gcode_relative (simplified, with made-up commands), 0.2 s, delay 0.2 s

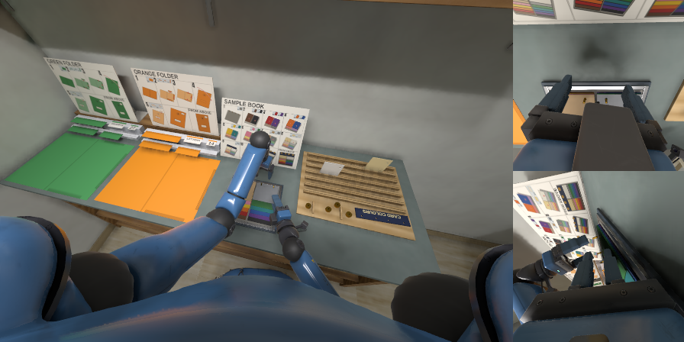R 441 -58 50, 93 25 -26, -28 5 -96, 22. L 577 13 62, 8 -1 -100, -36 -93 -2, 94. Base. Camera 103 4 731, 58 3 -81, 6 -100 0

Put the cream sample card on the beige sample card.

T1 G91 G1 X-14.9 Y-4.7 Z0.0 A-4.0 B3.6 C1.0 S22.2
